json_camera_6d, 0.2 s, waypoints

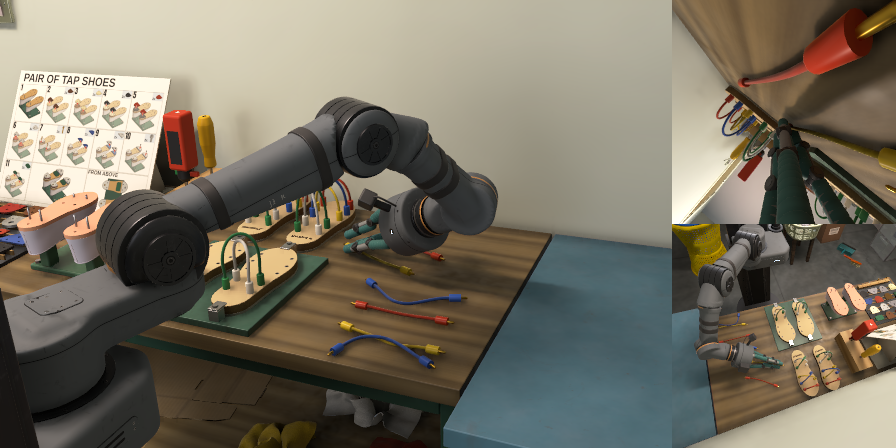R 32 31 1421, -55 20 81, 36 93 0, 14. Base. Camera 598, -6 -92 -39
{"arm": {"position": [0.032, 0.031, 1.421], "rotation": [0.758, -0.293, 0.583, 0.357, 0.934, 0.005], "gripper": 0.014}, "base": [0.000, 0.000, 0.000]}

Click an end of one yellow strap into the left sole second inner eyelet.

{"arm": {"position": [0.028, 0.016, 1.415], "rotation": [0.777, -0.243, 0.581, 0.330, 0.943, -0.047], "gripper": 0.000}, "base": [0.000, 0.000, 0.000]}
